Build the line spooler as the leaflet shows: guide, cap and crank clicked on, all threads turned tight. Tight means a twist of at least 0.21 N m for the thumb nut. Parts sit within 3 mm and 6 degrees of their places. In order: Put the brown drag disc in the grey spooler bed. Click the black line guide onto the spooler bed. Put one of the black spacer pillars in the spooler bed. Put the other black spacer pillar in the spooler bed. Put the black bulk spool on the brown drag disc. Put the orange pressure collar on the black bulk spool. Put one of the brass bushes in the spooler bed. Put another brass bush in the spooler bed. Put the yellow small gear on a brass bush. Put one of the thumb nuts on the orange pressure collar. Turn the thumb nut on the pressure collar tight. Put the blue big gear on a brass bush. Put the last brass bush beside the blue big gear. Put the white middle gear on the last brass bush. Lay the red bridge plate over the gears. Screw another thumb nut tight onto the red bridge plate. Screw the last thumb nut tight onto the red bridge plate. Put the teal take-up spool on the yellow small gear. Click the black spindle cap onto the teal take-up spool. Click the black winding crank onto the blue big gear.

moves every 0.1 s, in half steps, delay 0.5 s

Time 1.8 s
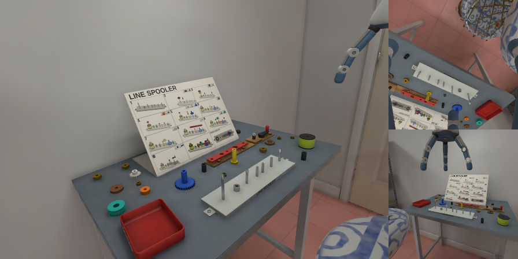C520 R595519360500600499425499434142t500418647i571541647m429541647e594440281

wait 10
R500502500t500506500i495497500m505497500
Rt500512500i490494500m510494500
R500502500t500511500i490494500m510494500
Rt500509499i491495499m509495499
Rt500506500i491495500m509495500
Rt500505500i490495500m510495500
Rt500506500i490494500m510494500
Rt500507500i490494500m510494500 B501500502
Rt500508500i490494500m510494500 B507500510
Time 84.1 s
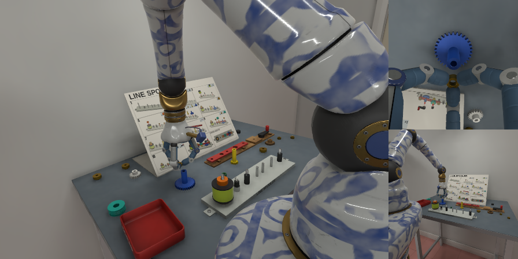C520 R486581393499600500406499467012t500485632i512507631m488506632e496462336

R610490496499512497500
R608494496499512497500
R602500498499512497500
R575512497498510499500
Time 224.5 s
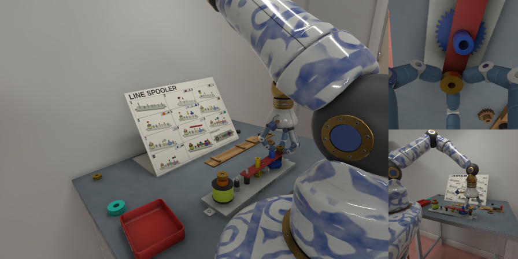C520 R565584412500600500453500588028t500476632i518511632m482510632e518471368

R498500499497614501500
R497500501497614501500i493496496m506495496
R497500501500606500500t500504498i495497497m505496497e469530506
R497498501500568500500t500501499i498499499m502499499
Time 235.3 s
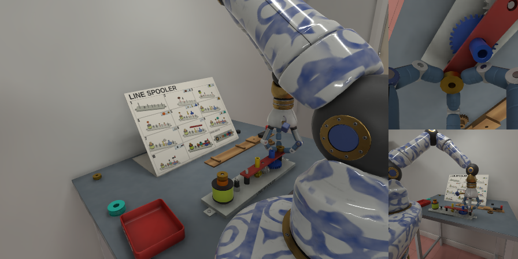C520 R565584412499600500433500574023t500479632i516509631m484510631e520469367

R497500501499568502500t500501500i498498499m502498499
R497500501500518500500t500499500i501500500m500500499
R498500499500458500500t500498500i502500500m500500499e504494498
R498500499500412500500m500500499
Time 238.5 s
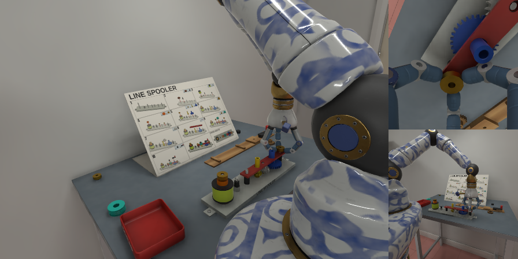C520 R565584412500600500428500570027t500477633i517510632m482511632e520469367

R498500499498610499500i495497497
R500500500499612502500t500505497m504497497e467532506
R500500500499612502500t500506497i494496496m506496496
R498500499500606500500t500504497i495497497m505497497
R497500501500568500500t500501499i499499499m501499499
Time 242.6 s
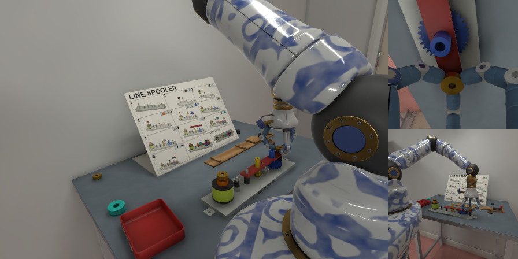C520 R565584412500600500514500599022t500480632i516509631m484510631e512477369

R500498500501384498500
R500498500501384498500e532472493
R500498500500394500500m500499499
R500500500500432500500
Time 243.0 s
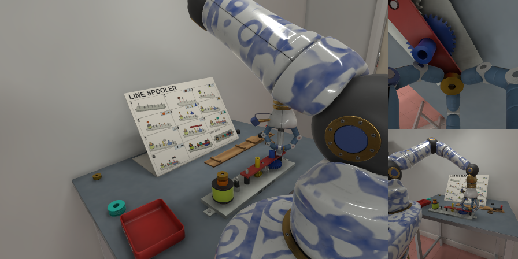C520 R565584412500600500532500595025t500478632i516510631m482510631e511478369

hold
R500500500500496500500
hold
hold
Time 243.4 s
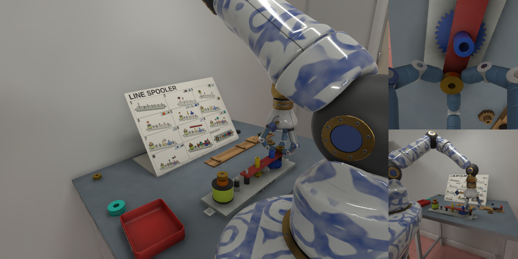C520 R565584412500600500462500593026t500477632i517510631m482511631e517472368

Ri501501501m500500502
R502500501500510500500t500502500i499500500m500500501
R502500501500548500500t500505498i496498498m503498499e481514505
R500500500500588500500m504498498
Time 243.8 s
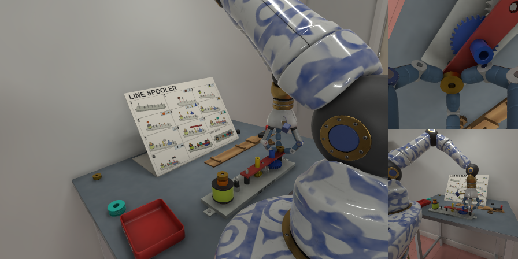C520 R565584412500600500428500570026t500477632i517510631m482510631e520470367

R497500501500608500500i494497497
R500500500499612502500t500504498i494498497m504498498e467532506
R499500502497614501500t500505498i493497497m505497497
R497500501498606499500t500504498i495498497
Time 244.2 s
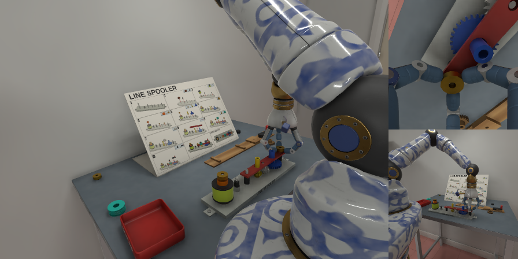C520 R565584412499600500433500574026t500478632i518510632m482510632e520470367

R498500499500568500500t500501499i499499499m502499499
R498500499500520500500t500499500i501500500m500501500
R499500502500458500500t500498500i502500500m499501500e507492499
R499500502500412500500
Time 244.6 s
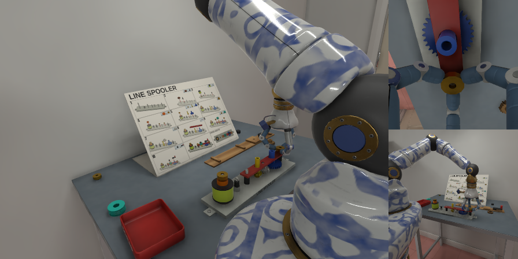C520 R565584412499600500504500600023t500480632i517509631m483509631e513475369

R500500500502390501500e526472494
R501498498502384501500
R500498500501386498500
R502498501501394498500t500501500i499500501m501500501e529476493
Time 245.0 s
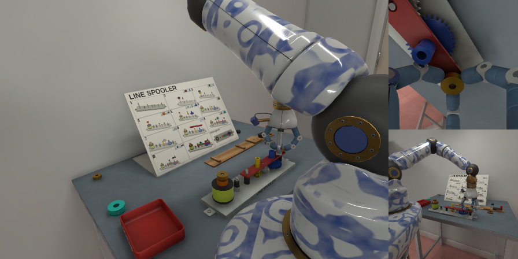C520 R565584412500600500539500592025t500479632i517510631m482510631e510479369

R500498500500434500500t500503500i498500500m501499500
R500500500500484500500t500506498i494497497m506497497
R500500500500542500500t500508496i491495494m509495494
R500500500500588500500t500504498i495497497m504498498
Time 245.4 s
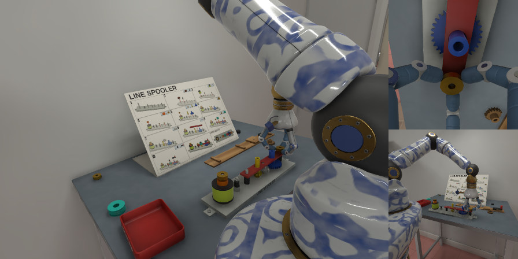C520 R565584412499600500461500592027t500477632i518509631m481510631e515474368

R499500502499610502500t500504498i494497497m504497498e466530508
R498500499497614501500t500505497i493496496
R498500499498612499500t500506496m506496496
R498500499500606500500t500505497i494496496m505497497e472528505
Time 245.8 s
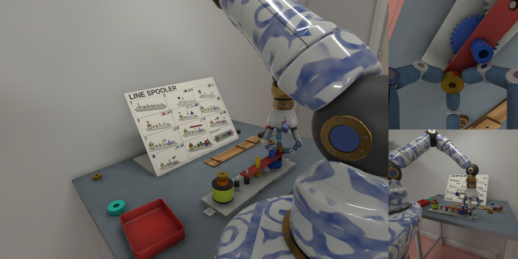C520 R565584412500600500433500574023t500479632i517510631m484510631e519471368

R497500501500568500500t500501500i498499499m502499499
R497500501500518500500t500499500i501500500m499500500
R499500502500458500500t500498500i502501500m499500500
R500500500500412500500
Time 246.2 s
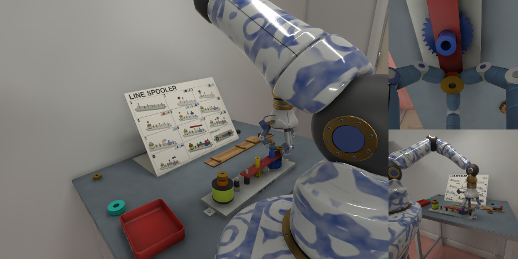C520 R565584412500600499504501600022t500480632i516509631m484510631e513476369

R500500500502388501500e529472493
R500498500502386501500
R500498500500386500500
R502498501501392498500t500501500i499500501m499501501e529474493
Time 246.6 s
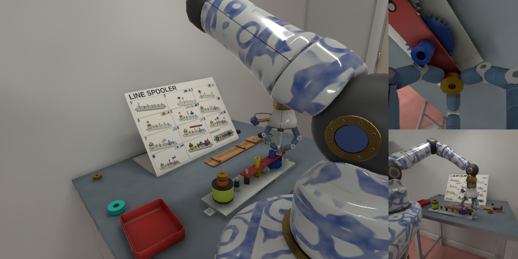C520 R565584412500600500539500592025t500479632i517510631m482510631e509480370

R502500501501434498500t500503500i499499500m502499500
R500500500500484500500t500506498i494497497m506497497
R498500499500542500500t500508496i491494494m509495494
R500500500500588500500t500505498i495496497m504498498
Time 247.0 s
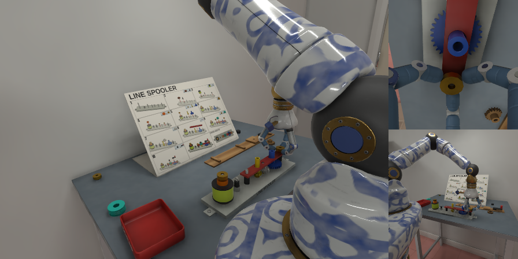C520 R565584412499600500472500596027t500477632i518510631m482510631e515474368

R500500500500610500500t500505498i495496497m504497498e466530508
R498500499499614502500t500506497i494496496m505496497
R497500501497614501500i492496495m506495496
R497500501497606501500t500505497i494497497m505496497e472530505
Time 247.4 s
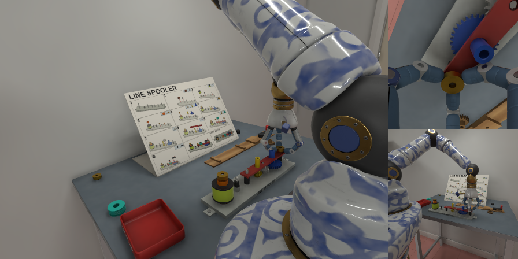C520 R565584412500600500433500574024t500479632i517510631m484510631e519471368

R497500501500568500500t500502499i498499499m502499499
R497500501500518500500t500499500i501500500m500501500
R498500499500458500500t500498500i502500500m500501500
R500500500502412501500i502500500e521476496
